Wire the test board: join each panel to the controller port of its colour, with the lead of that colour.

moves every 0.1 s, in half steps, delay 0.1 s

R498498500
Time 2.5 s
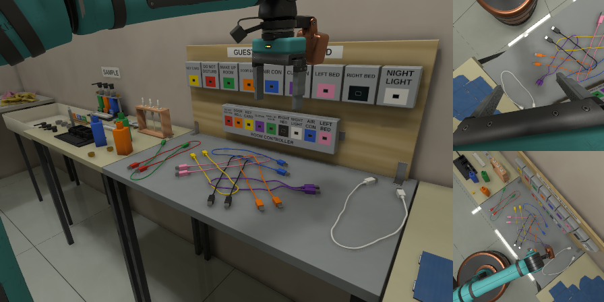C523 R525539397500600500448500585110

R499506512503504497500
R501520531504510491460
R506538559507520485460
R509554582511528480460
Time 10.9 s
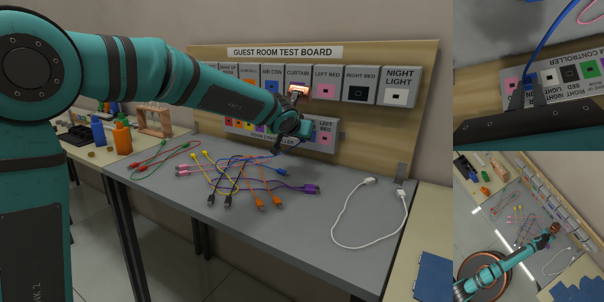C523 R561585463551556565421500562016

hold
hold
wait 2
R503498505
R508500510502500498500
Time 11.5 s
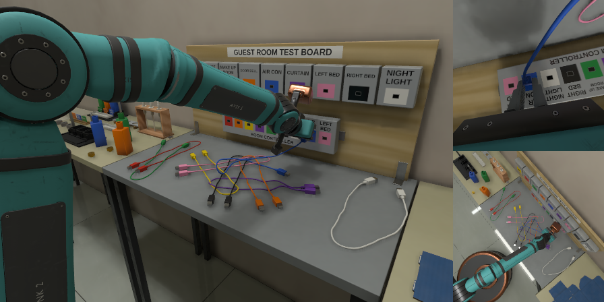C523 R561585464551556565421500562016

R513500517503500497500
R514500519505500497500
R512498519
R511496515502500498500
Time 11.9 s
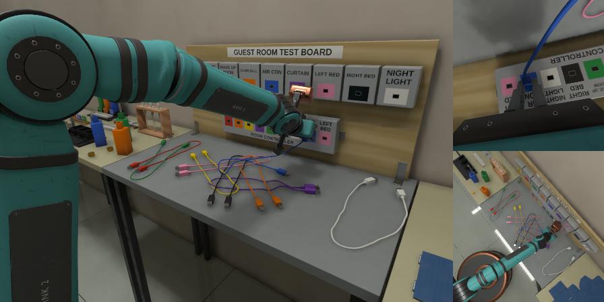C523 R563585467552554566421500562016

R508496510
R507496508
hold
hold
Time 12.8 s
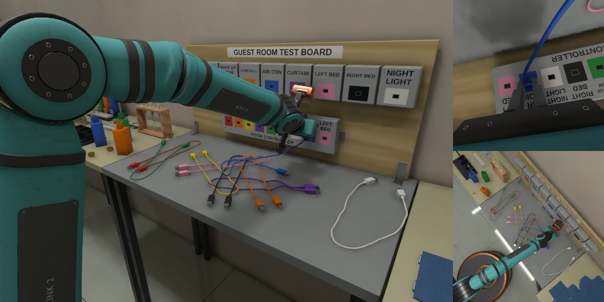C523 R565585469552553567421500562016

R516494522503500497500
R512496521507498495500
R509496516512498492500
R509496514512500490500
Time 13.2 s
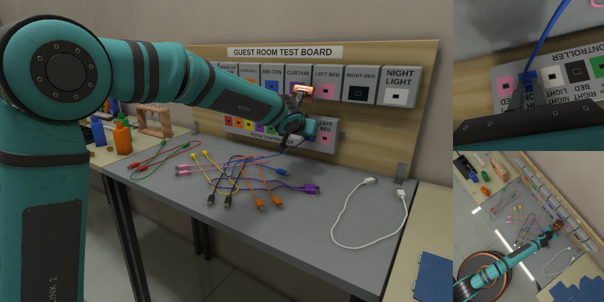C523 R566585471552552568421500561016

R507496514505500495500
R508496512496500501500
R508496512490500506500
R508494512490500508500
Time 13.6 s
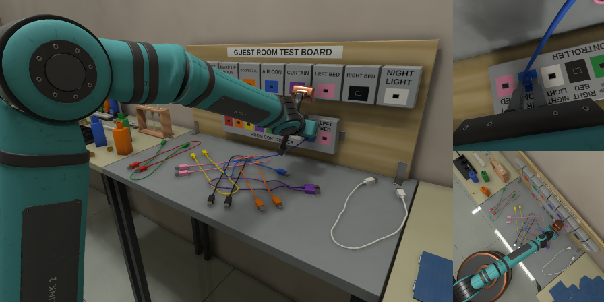C523 R566585471553551568421500562016

R508494510493500505500
hold
hold
hold
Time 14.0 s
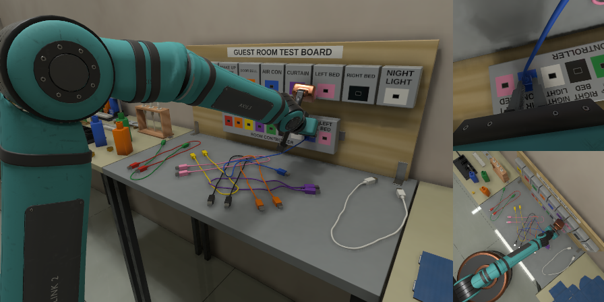C523 R567585471552554566422500562016

hold
hold
hold
R503498505500498502500
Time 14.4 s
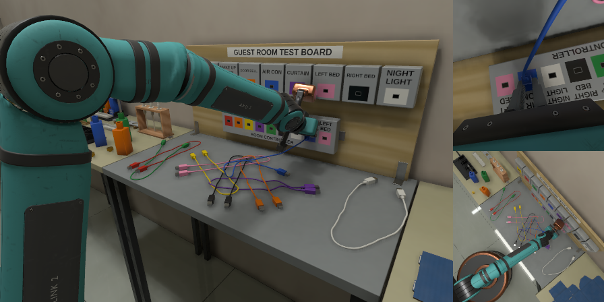C523 R567585471553553566422500562016

R500500502500498500500
R500500500
R500500500502498498500
hold
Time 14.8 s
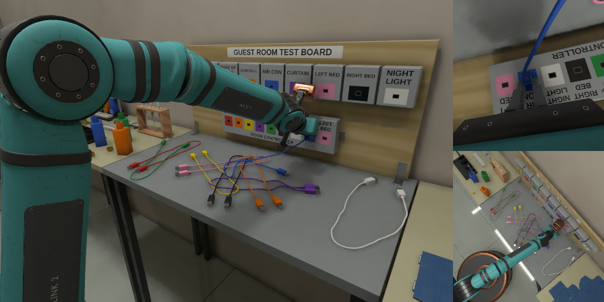C523 R567585471552553566421500562016

hold
hold
hold
hold
R497498503505498497508
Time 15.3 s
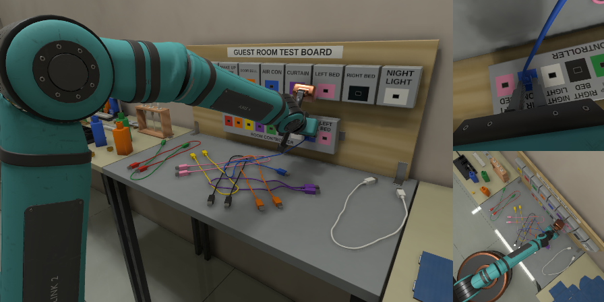C523 R567585471552553567421500561016

R500496502510500492500
R500496502512500490500
R500496502510500490508
R500494500508500492500
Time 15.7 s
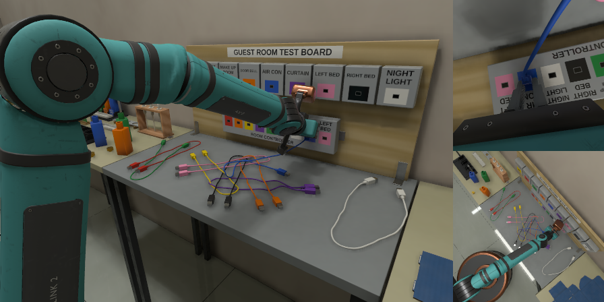C523 R567585471554548569421500561017

hold
hold
R500496500502500498500
hold
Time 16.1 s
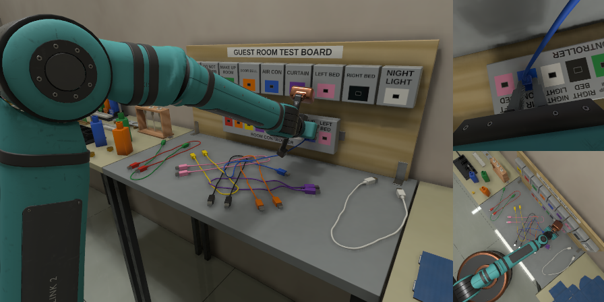C523 R567585471555544570421501562017

hold
hold
hold
R500496500500500500490
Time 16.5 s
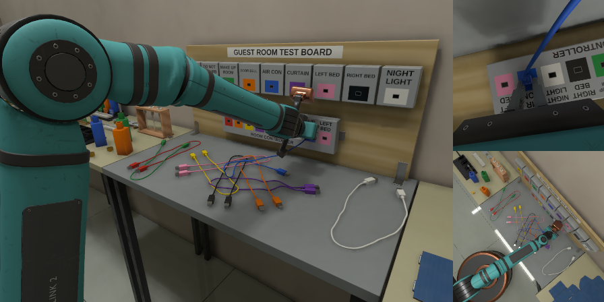C523 R567585471556544571421501562017

hold
hold
R502496502
R503498505502498498500
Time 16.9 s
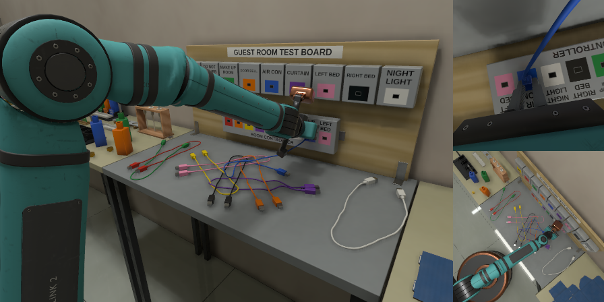C523 R567585471556544570421501562016

hold
R505498505
hold
hold
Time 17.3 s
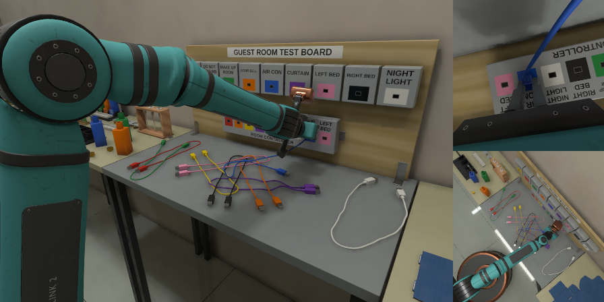C523 R567585471556543571421500562016

hold
R503496505500500500500
R503496503500500502500
hold
hold
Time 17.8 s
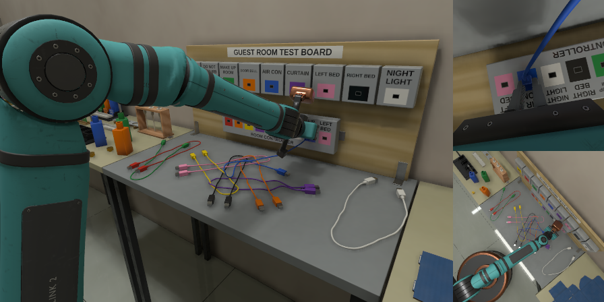C523 R567585471556544571421500562016

R503496503500500500500
hold
hold
hold
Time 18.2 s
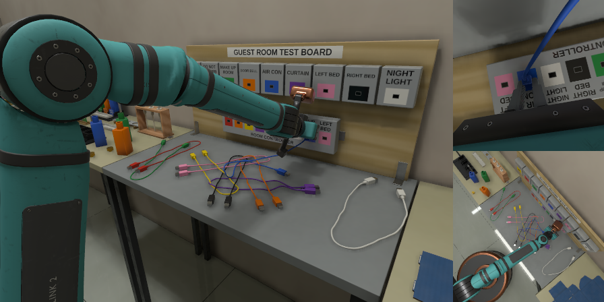C523 R567585471555544570421500562016

hold
R500496500
R498496498
hold
R497496497
hold
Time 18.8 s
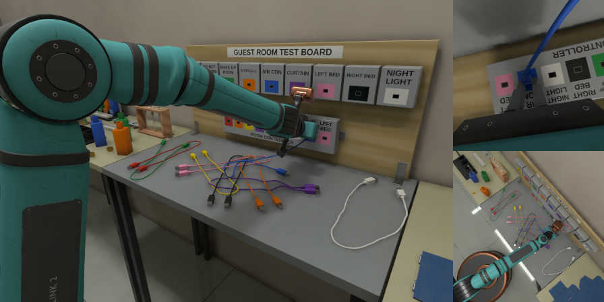C523 R567585471555544570421500562016

hold
R498496498498498500511
hold
hold
R498498498500500500500
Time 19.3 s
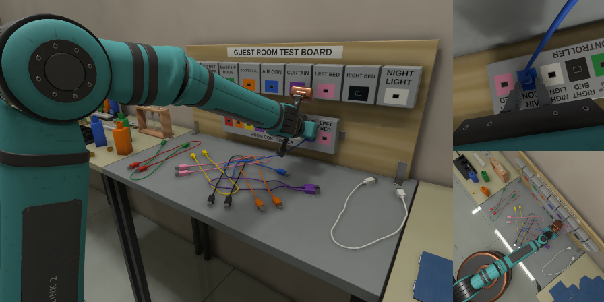C523 R567585471555545570421501561027

hold
hold
hold
R495500493500502500500
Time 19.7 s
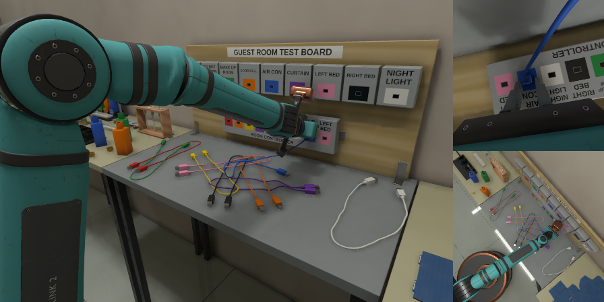C523 R567585471555545570421501561027

R494504490
R492504488502504500500
R494504490
R495502493
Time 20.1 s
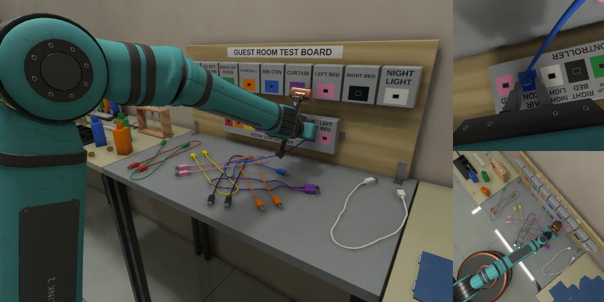C523 R566585470556545570422500562027

hold
hold
hold
R498498498
R498498498500500500473
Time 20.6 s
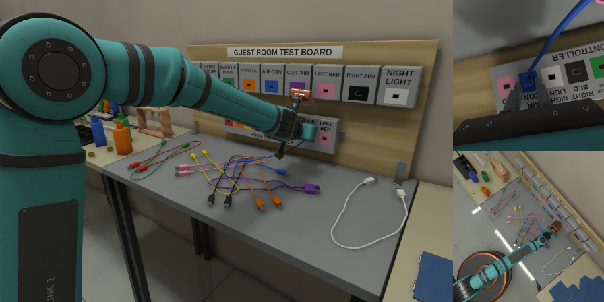C523 R565586470556544570422500563027

hold
hold
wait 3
R503496503
R508496508502500498500
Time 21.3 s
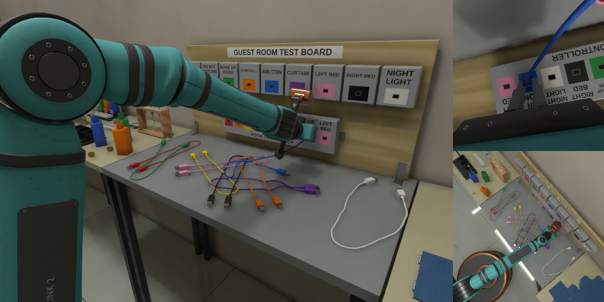C523 R565586470556545570422500563016

R508496512505500497500
R508498512507500495500
R508498510508500493500
R506498510505500497500
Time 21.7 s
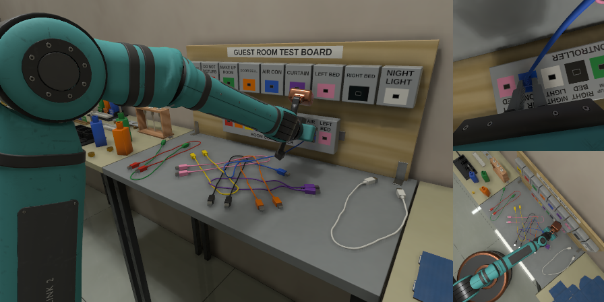C523 R565586470557543570422500563016

R508496510500500500500
R508496510495500503500
R508496510495500505500
R508494510495500505500
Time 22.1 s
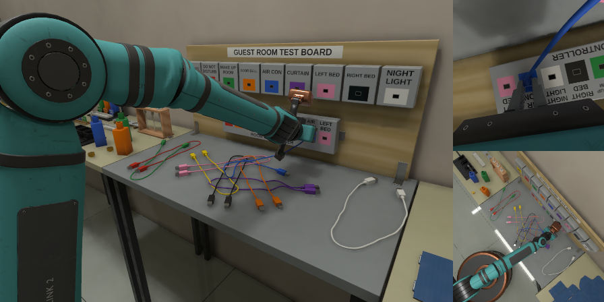C523 R565586470557543570422500563016

hold
hold
hold
hold
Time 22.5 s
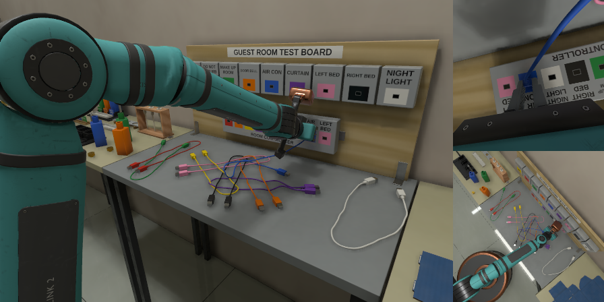C523 R566586470556546569422500563016

hold
hold
R502496502
R498496498502500498500
R497496497
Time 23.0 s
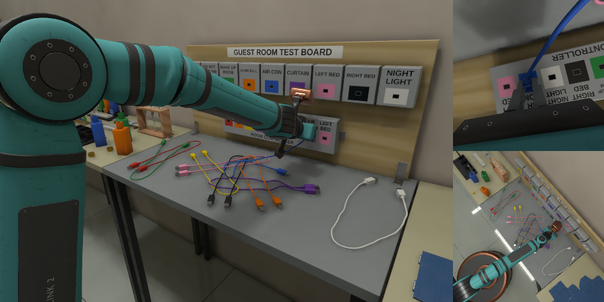C523 R566586470556546569422500563016

hold
R497496497500500498500
hold
hold
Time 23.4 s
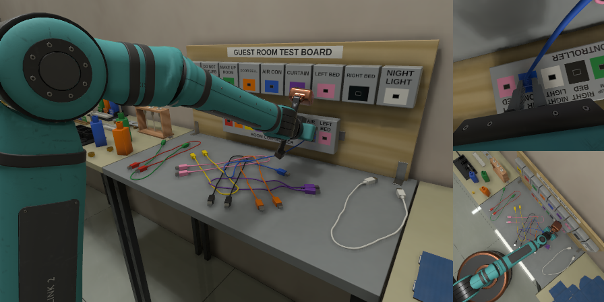C523 R566586470556545569423500563016

hold
hold
R497496497502500500511
hold
hold
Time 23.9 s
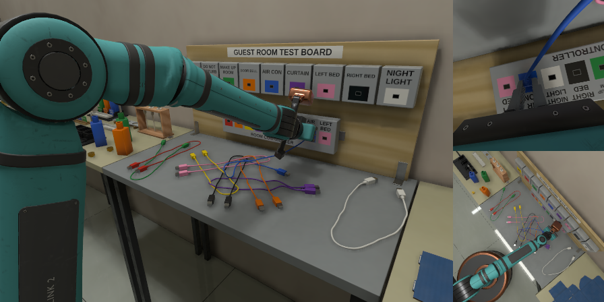C523 R566586470557545569423500563017

hold
hold
R500496498
hold
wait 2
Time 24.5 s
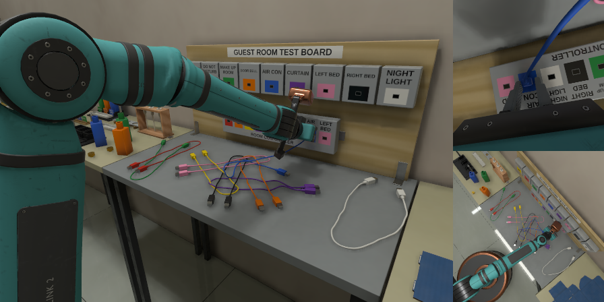C523 R565586470556545569423500563027

R487482485
R474466470502498500500
R455452453509494506500
R444450447514492511500
R441462450519492525500
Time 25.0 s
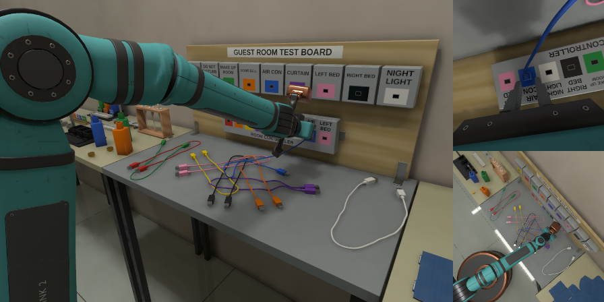C523 R561581465555544571422497562027

R446470457521494535500
R450478465519496543500
R454484467516498547500
R454486469512498548500
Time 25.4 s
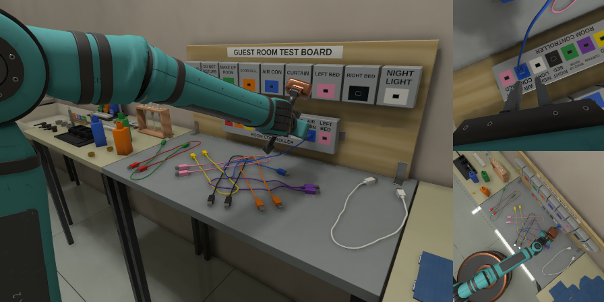C523 R553577459546544577422479558027

R451488471510500549511
R452490469505502550500
R451492471501504549500
R451498471497504549500
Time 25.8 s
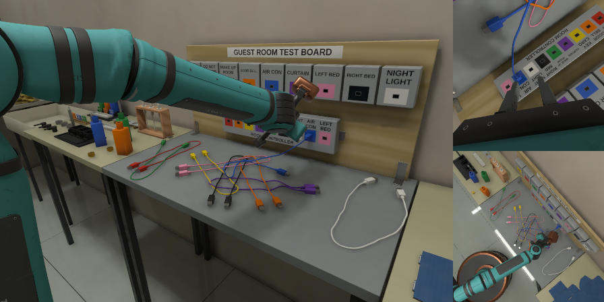C523 R546575454533550580431455556038

R451500473493506550500
R451502473491508549500
R453502471487510548500
R453506473484512546500
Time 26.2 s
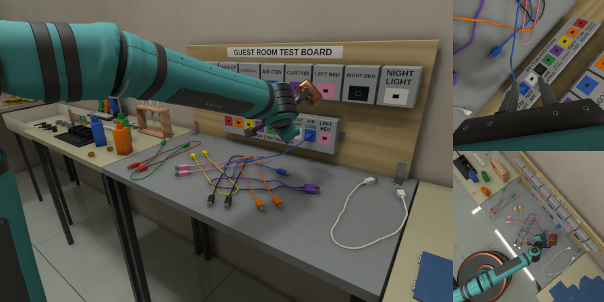C523 R538575450520559578447439559038

R453508473480514545500
R455510474478516542500
R455510474476516542500
R457510474475518540500
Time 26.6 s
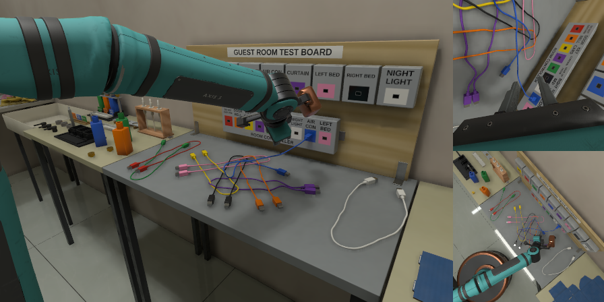C523 R530576446509570571469434569038

R456510476471520537500
R457510474470522534500
R457508474469524530500
R459508473467526528500
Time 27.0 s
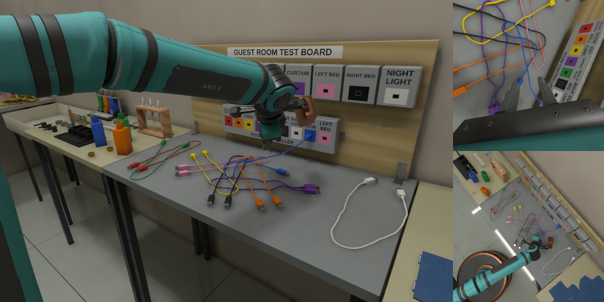C523 R523579442500581559490441580038

R460508475466526525500
R460508475466528523500
R462508475465528521500
R463506473463530519500
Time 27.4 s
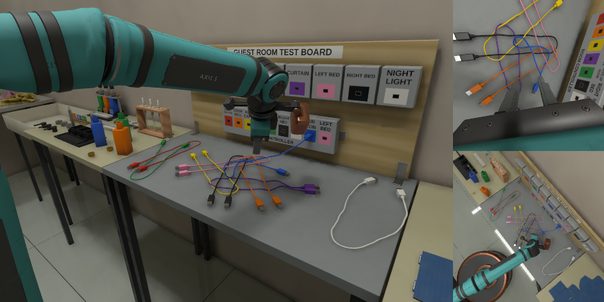C523 R517580438495590544511457589038

R463508473462530514500
R465508474462532512500
R465508474463532508500
R467508474464532506500
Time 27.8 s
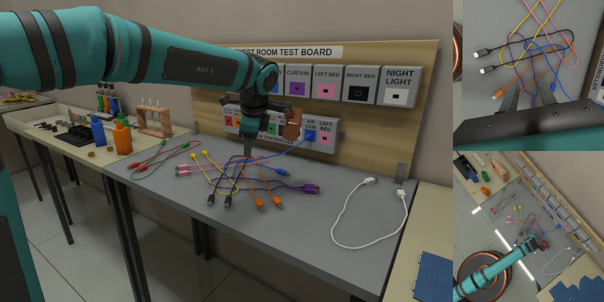C523 R510582434492597524532480592038

R467508474462532504500
R469508475463532502500
R469508475462534498500
R471510475462534496500
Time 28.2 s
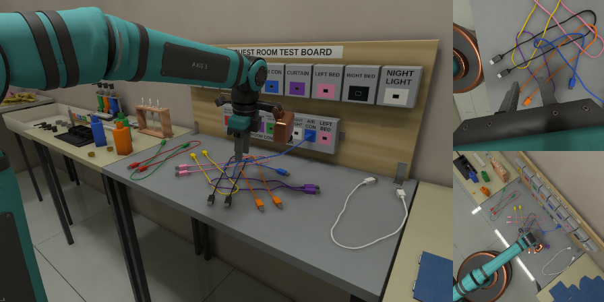C523 R505584430493600505549500587038

R471510475463534492500
R473512476463532490500
R475512476464532488500
R477514476464532486500
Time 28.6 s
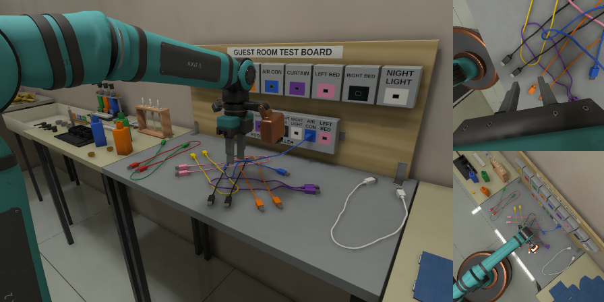C523 R501586426496599485565514574038

R478514479465530484500
R480514479465530482500
R482514480465530480500
R484516480466530478500
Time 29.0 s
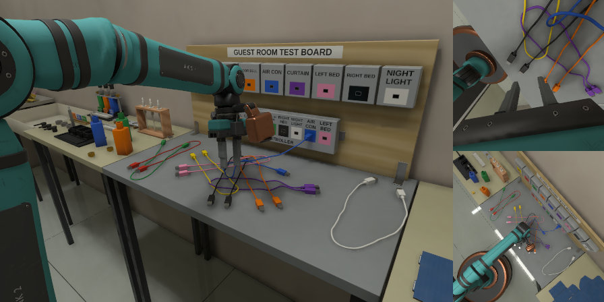C523 R498588423500595468577520560038

R485518482466528476500
R487520483467526474500
R489520485467526472500
R491520486468524470500
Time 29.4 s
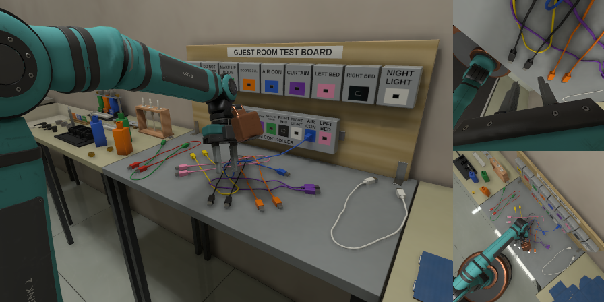C523 R495592421506587451588519543038

R495518487470524469500
R496516489472520469500
R498514491475518472500
R499512494480514477500
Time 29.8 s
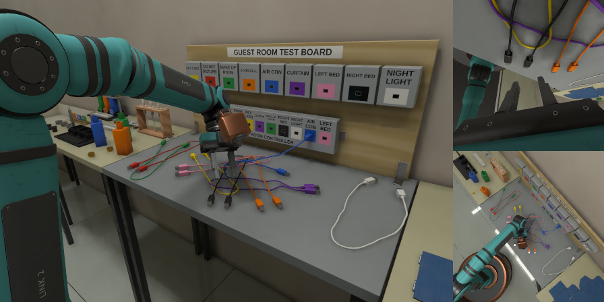C523 R494595419512574434596507526038

R499508494487510485500
R499504494492506490500
R499500496
hold
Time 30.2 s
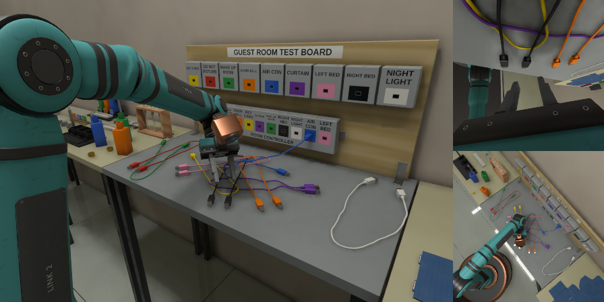C523 R494597418515567427598500521038

hold
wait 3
R505518487494500499500
R509538477488502497500
R510556474486502497500
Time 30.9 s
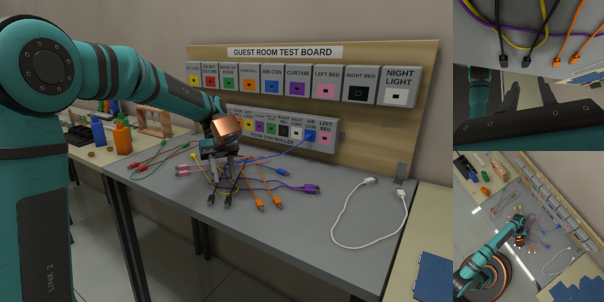C523 R494597418515566427598500520038

R508560475488502497500
R504550482492502498500
R502534490
R501520496
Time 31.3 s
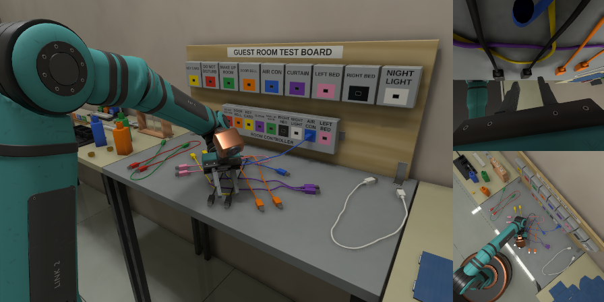C523 R496607414515561422598500519038

R500510498
hold
hold
R498498498500500500462
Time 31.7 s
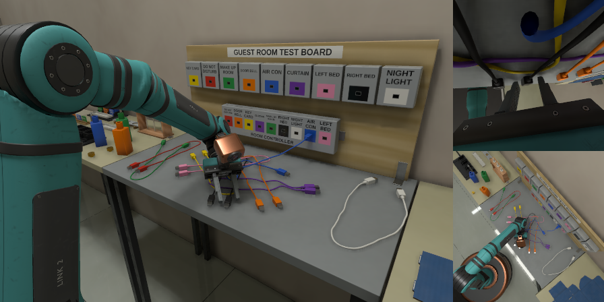C523 R496610414515560422598500519038

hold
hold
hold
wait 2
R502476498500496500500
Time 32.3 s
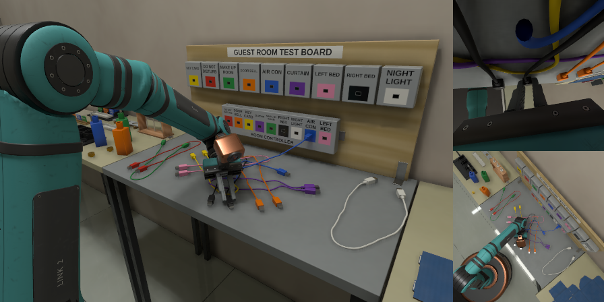C523 R496610414515560422598500519016

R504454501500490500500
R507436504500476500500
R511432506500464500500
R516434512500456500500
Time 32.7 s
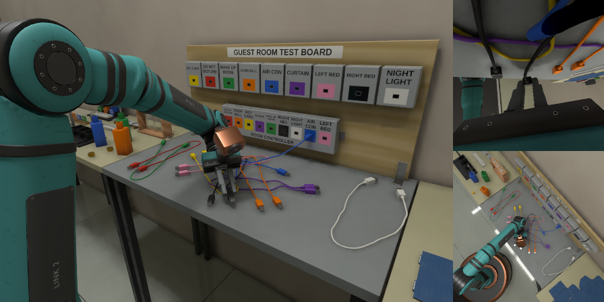C523 R497602415523560424596500529018

R519438515500452500500
R522440521500450498500
R525444524500448498500
R530448531500448498500
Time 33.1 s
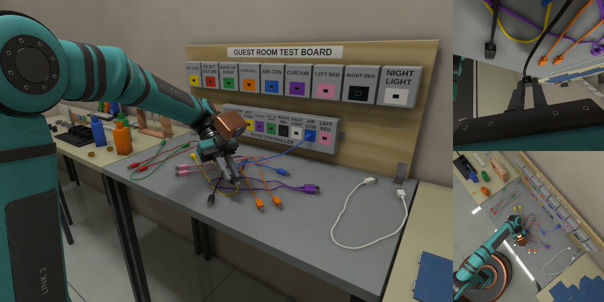C523 R500594417540560431586500551016

R531452536498448498500
R534458540498450498500
R535462545500450498500
R538468549500448500500
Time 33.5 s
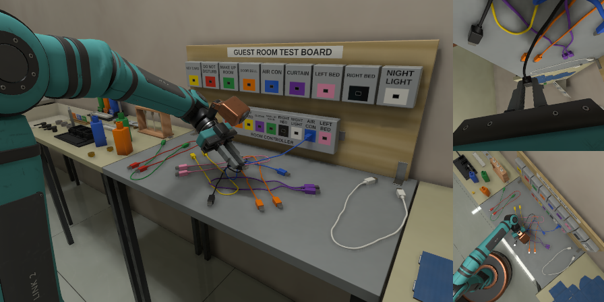C523 R506586424560559447566500575016

R540474552500448500500
R539480554500448498500
R539484554502448498500
R539488556502448498500
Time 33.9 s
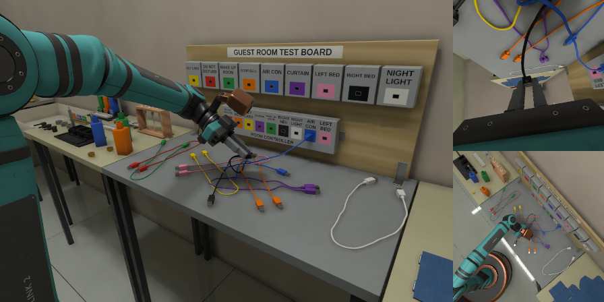C523 R512582432572559463545501589016

R539490556502448498500
R538492558502448498500
R538494558502448498500
R537494557500448500500
